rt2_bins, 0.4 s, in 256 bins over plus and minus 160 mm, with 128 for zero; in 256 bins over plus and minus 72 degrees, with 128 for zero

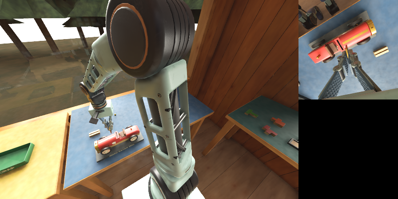R 404 149 175, 2 0 -100, 22 98 1, 3. Base. Camera -5 96 677, 68 -34 -65, -45 -89 0

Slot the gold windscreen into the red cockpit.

0 114 114 116 128 128 145 255 128 128 128
